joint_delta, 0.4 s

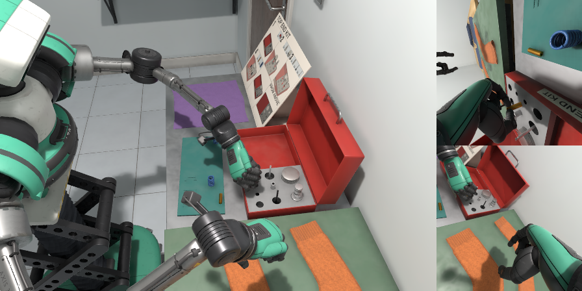R joints 47 61 -19 98 76 -80 -10, 543 -338 193, 0 0 -100, 87 49 0, 28, tips 15 17 124, 15 77 126, 6 44 74, -10 40 66, -21 39 60. L joints 77 25 -82 84 69 -36 -71, 615 -56 75, 77 -11 -63, 30 93 20, 0, tips 18 -35 106, 19 -54 108, 7 -45 63, -10 -43 56, -22 -42 51. Torso joints 235. Base. Camera 448 -660 836, 6 71 -70, 99 -12 -3

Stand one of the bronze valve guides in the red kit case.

R500500500500500500500499t500500500i500500500m500500500r500500500l500500500 L489497504485522510485500t500498500i501503498m500501503r500501503l500501502
